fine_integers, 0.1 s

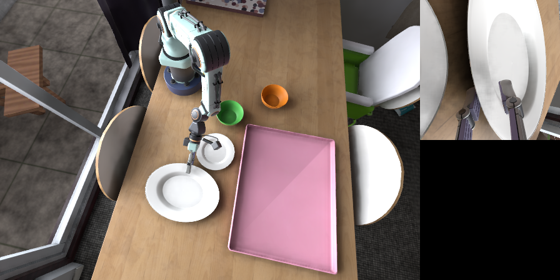R 121 -390 787, -5 -79 -61, -4 -61 79, 22. Camera 217 -499 1466, -6 32 -95, 98 20 0
12064,-38964,78655,22317,-655,-338,2225

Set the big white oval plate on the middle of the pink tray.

12065,-39629,78646,22322,-644,-332,2225
